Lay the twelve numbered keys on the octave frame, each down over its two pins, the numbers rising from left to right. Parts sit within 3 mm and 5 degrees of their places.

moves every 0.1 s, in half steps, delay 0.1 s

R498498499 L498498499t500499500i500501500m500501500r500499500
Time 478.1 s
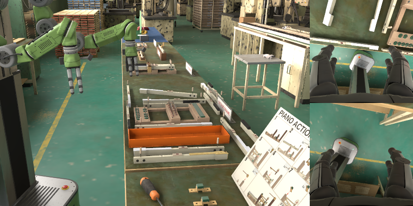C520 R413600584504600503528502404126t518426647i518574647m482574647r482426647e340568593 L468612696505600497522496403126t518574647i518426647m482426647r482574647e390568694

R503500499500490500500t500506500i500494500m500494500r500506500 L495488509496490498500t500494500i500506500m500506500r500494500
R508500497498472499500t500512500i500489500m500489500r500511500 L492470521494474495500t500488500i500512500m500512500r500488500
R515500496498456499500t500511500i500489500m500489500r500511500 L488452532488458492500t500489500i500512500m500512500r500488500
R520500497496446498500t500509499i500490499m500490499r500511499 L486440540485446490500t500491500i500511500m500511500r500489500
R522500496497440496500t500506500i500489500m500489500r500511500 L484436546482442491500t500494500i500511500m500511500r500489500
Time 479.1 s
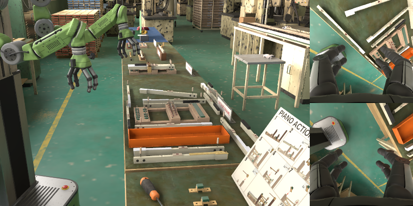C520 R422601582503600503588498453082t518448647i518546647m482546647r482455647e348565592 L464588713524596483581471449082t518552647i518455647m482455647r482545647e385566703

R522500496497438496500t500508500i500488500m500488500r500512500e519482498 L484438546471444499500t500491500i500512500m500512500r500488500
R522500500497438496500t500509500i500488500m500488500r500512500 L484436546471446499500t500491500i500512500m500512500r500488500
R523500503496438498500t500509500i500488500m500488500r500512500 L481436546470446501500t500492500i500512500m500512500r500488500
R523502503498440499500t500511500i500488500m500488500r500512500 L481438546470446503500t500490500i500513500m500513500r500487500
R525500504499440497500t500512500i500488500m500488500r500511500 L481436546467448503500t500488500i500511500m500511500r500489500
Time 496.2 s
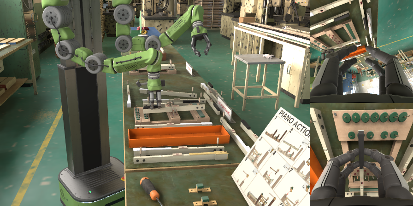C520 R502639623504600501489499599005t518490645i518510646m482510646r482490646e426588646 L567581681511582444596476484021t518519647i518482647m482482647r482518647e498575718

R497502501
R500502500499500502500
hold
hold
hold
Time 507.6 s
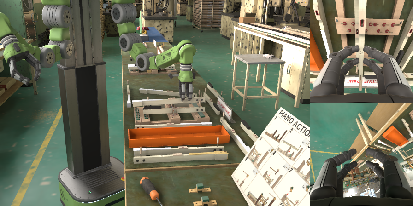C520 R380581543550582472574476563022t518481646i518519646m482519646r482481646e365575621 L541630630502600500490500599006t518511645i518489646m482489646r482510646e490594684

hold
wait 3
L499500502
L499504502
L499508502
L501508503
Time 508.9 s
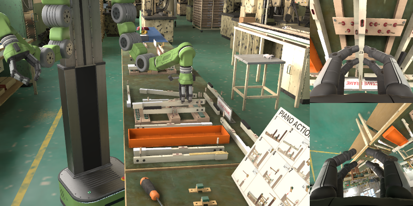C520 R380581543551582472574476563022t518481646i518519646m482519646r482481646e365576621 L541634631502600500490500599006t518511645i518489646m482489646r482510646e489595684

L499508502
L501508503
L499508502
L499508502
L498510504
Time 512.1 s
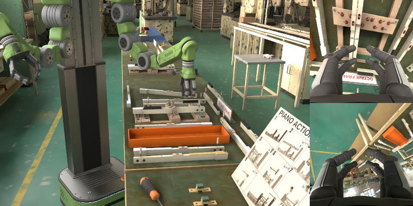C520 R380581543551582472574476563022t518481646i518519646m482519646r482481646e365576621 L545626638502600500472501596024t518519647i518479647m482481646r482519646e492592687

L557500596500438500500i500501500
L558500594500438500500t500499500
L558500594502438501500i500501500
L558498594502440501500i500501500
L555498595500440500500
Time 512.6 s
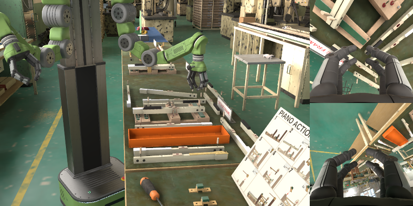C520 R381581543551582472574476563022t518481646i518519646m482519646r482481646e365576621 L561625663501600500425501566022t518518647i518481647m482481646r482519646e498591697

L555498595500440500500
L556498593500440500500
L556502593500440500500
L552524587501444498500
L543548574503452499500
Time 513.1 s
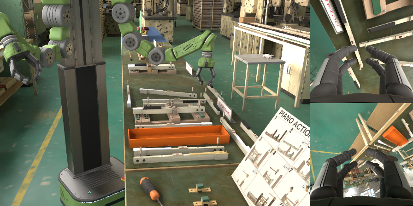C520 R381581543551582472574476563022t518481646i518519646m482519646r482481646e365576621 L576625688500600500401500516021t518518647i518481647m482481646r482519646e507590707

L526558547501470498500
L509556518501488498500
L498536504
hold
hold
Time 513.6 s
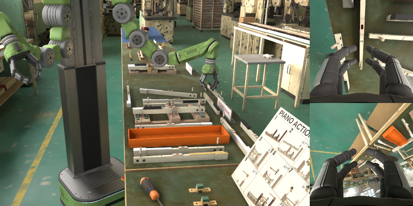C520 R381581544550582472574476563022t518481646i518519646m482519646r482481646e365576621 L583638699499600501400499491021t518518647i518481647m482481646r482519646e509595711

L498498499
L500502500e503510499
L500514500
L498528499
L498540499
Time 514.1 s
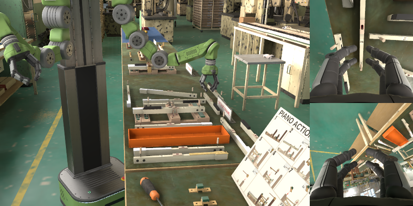C520 R381581544550582472574476563022t518481646i518519646m482519646r482481646e365576620 L583640699500600501400500492021t518518647i518481647m482481646r482519646e509597711

L497548501
L497542501
L499530502t500497500i500503500m500502500r500498500
L498518504t500495500i500505500m500504500r500496500
L499508502t500495500i500505500r500496500
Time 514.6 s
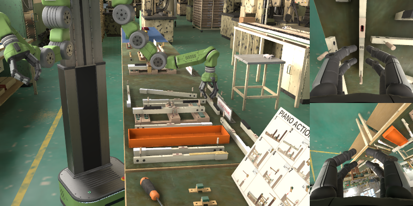C520 R381581543550582472574476563022t518481646i518519646m482519646r482481646e365576620 L583650698499600501400500492020t518517647i518482647m482481646r482519646e508598711

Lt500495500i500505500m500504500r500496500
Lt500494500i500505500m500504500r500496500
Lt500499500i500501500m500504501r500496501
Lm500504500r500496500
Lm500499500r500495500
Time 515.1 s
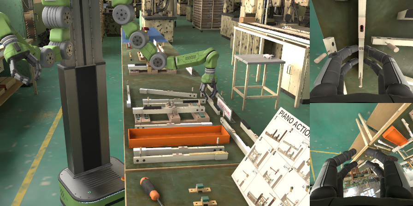C520 R381581543550582472574476563022t518481646i518519646m482519646r482481646e365576620 L583651698500600501400500492010t518512648i518486648m482486647r482513647e507599711

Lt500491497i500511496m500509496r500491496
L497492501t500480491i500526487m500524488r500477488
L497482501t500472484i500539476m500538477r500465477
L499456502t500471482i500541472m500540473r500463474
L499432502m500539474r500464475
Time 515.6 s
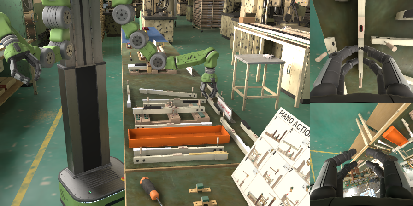C520 R381581543550582472574476563022t518481646i518519646m482519646r482481646e365576620 L583650698500600501400500492006t518510647i518487647m482488646r482510646e507599711

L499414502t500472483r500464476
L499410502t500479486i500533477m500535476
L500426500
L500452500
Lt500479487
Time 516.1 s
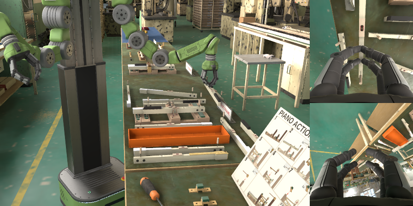C520 R381581543550582472574476563022t518481646i518519646m482519646r482481646e365576620 L583629698500600501400500492000t518503643i518494644m482491645r482508645e511593710

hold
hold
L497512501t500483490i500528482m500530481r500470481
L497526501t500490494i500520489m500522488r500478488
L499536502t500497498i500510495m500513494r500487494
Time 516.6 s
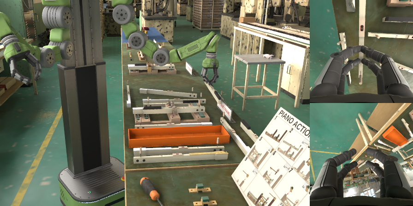C520 R381581543550582472574476563022t518481646i518519646m482519646r482481646e365576620 L583630698500600501400500492000t518503644i518494644m482491645r482508645e511594710

L499542502t500504501i500499500m500503499r500497499
L497546501t500505501i500497501m500501500r500499500
L497548501
L499544502t500497499i500505498m500507497r500493497
L499540502t500485492i500521488m500521488r500479488
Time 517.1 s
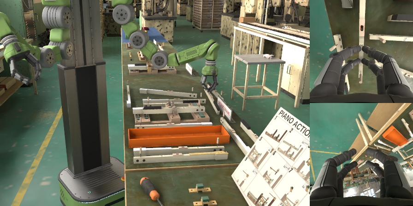C520 R381581543550582472574476563022t518481646i518519646m482519646r482481646e365576620 L583641698500600501400500492001t518509645i518492645m482492645r482507645e509597711

L497532501t500476485i500532477m500533477r500468477
L497524501t500510502i500489503m500492502r500509502
Lt500516503i500484504m500486503r500515503
L499502502i500484504m500486503r500515503
Lr500510502
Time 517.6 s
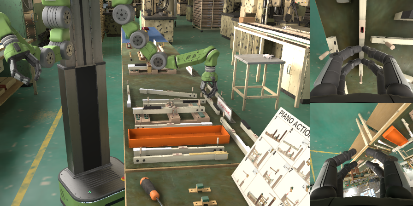C520 R381581543550582472574476563022t518481646i518519646m482519646r482481646e365576620 L583649698500600501400500492007t518512645i518490645m482490645r482510645e508598711

Lt500502501i500496501
Li500499500m500499500r500501500
Lt500499500i500501500
hold
Lt500499500
L497500501t500499500
L498506504t500499500i500501500r500499500
L497512505t500497500i500503500m500503500r500498500
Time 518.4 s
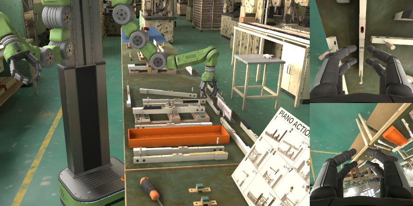C520 R381581543550582472574476563022t518481646i518519646m482519646r482481646e365576620 L583649698500600501400500492023t518520647i518481647m482481647r482519646e508598711

L499512506t500495500i500506500m500505500r500495500
L498508504
Lt500495500i500506500m500505500r500495500
Lt500495500i500506500m500505500r500495500
Lt500495500i500506500m500505500r500495500
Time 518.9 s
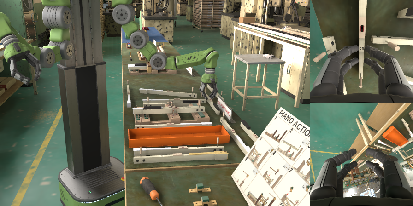C520 R381581543550582472574476563022t518481646i518519646m482519646r482481646e365576620 L583652699500600501400500492012t518514647i518486647m482486647r482514646e507599711

Lt500499499i500503498m500502499r500498499
Lt500489494i500518491m500516492r500484492
Lt500478488i500532481m500530482r500470482
L499492502t500472483i500539473m500538474r500462474
L499480502t500473484m500537476r500463476
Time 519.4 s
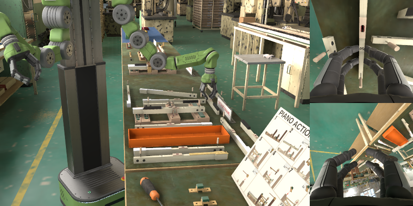C520 R381581543550582472574476563022t518481646i518519646m482519646r482481646e365576620 L583652699500600501400500492007t518512646i518489646m482489646r482512646e507599711

L499456502i500538474
L499432502
L499414502
L497410501
L498424499
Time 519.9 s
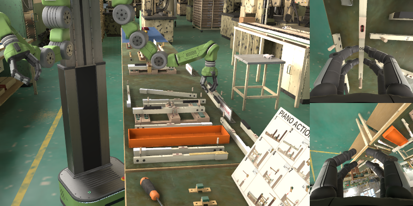C520 R381581543550582472574476563022t518481646i518519646m482519646r482481646e365576620 L583636699500600501400500492006t518511645i518489646m482489645r482511645e510595711

L500448500
L499472502
hold
hold
hold
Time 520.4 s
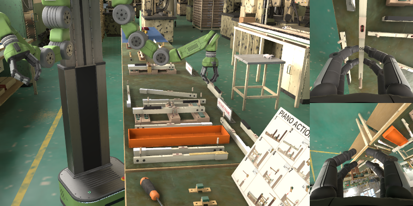C520 R381581543550582472574476563022t518481646i518519646m482519646r482481646e365576620 L583627699500600501400500492006t518511645i518489646m482489645r482511645e512592711

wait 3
L496498500
hold
hold
L499496502
hold
L491488487498508499500
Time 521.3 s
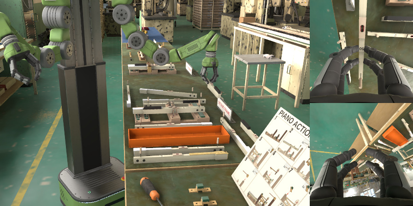C520 R381581543550582472574476563022t518481646i518519646m482519646r482481646e365576620 L582627699500600501400500492006t518511645i518489646m482489645r482511645e512592710

L478472460498524499500
L462468429500540500500
L449480407501554498500
L444494393499560497500
L445498392498562499500
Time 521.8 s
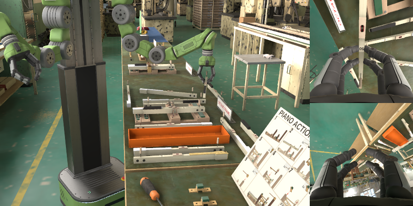C520 R381581543550582472574476563022t518481646i518519646m482519646r482481646e365576620 L574623682501600501403501524006t518511645i518489646m482489645r482511645e506588705

L445498392500564500500
L445500392500564500500
L445498392498562499500
L445498392498562499500
L443498391500564500500
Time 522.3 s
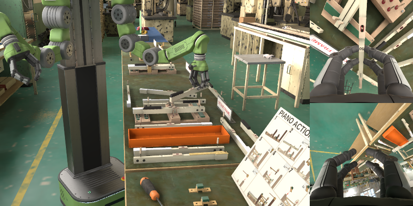C520 R381581543550582472574476563022t518481646i518519646m482519646r482481646e365576620 L560623653502600500432502574006t518511645i518489646m482489645r482511645e499588693

L445498392500564500500
L446498394500562500500
L447500397498560499500
L457514420498548499500
L478538460498524499500
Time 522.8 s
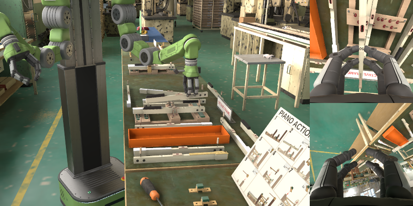C520 R381581543550582472574476563022t518481646i518519646m482519646r482481646e365576620 L546623624503600500483501599006t518511645i518489646m482489645r482511645e495586679

L493542492498506499500
L500524504r500465478
hold
hold
hold
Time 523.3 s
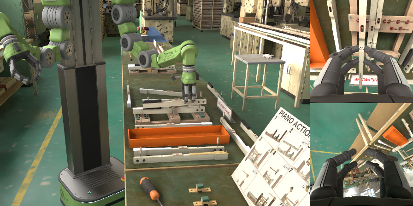C520 R381581543551582472574476563022t518481646i518519646m482519646r482481646e365576621 L544630621504600499489501599006t518511645i518489646m482489645r482511645e493589677

hold
hold
L503498504
hold
hold
hold
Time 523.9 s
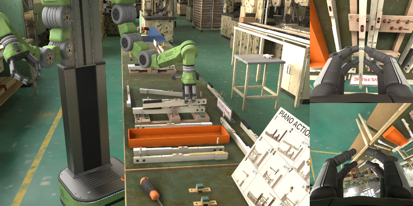C520 R381581543551582472574476563022t518481646i518519646m482519646r482481646e365576620 L544630621504600499489501599006t518511645i518489646m482489645r482511645e493589677

L500508504
L501516503499502502500
L501512503
hold
hold
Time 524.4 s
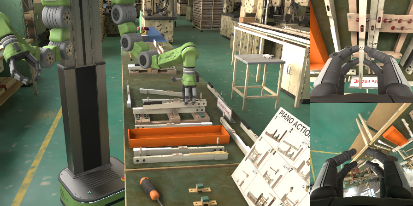C520 R381581543551582472574476563022t518481646i518519646m482519646r482481646e365576620 L544632621503600499490501599006t518511645i518489646m482489645r482511645e493589678

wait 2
L499500502
L499504502
L499506502
L501508503
L501508503
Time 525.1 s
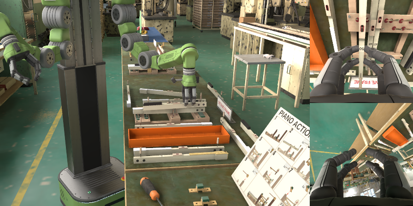C520 R381581543551582472574476563022t518481646i518519646m482519646r482481646e365576620 L544634621503600499490501599006t518511645i518489646m482489645r482511645e493590678

L500508504
L498508504
L499510502
L499510502
L499510502
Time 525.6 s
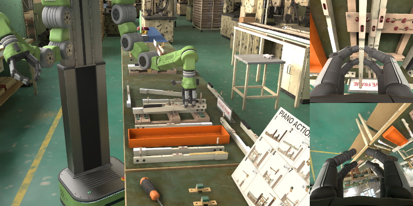C520 R381581543551582472574476563022t518481646i518519646m482519646r482481646e365576620 L544637621503600499490501599006t518511645i518489646m482489645r482511645e493591678

L498510504
L501508503
L501508503
L499506502i500539473
hold
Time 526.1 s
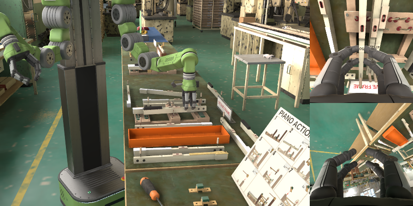C520 R381581543551582472574476563022t518481646i518519646m482519646r482481646e365576620 L544639621503600499490501599006t518511645i518489646m482489645r482511645e493592678

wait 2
Lt500486493i500522489m500520490r500481491
Lt500501500i500501500m500501500r500499500
Li500499500m500499500r500501500
Lt500501500i500499500m500499500r500501500
Lt500501499i500499499m500499499r500501499
Lt500502499i500498499m500498499r500502499
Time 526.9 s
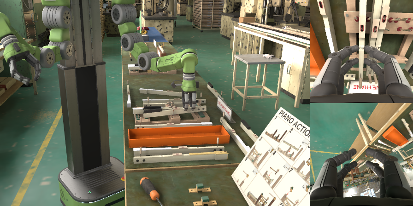C520 R381581543551582472574476563022t518481646i518519646m482519646r482481646e365576620 L544640621503600499490502599011t518514646i518487647m482487646r482514646e493592679

Lt500504500i500496500m500496500r500503500
Lt500503501i500495501
Lt500503501i500496500m500496501r500503501
Lr500503501
hold
